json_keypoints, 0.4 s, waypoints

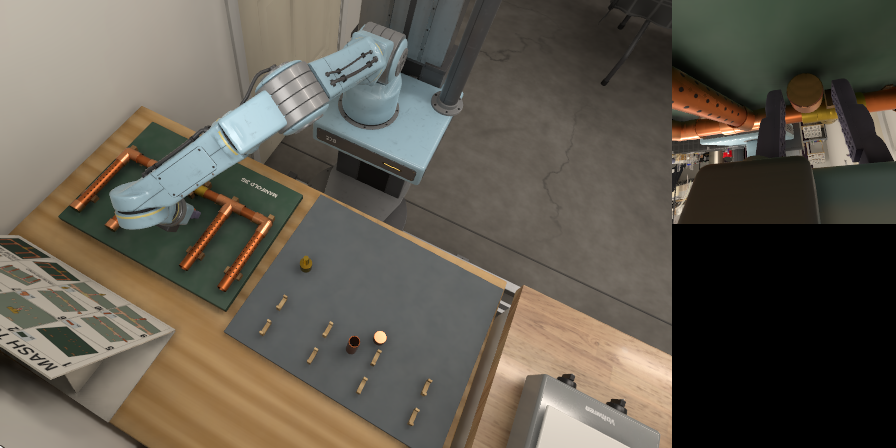R 575 -192 42, -47 0 -88, -1 -100 0, 36. Base. Camera 873 254 883, -45 -17 -88, -46 89 7
{"arm": {"points": [630.5, -192.6, 148.4, 574.8, -164.6, 42.1, 574.2, -220.4, 42.4]}, "base": [0.0, 0.0, 0.000]}

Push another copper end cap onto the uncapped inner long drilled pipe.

{"arm": {"points": [571.2, -191.3, 160.5, 572.8, -164.8, 40.2, 572.4, -220.6, 40.8]}}
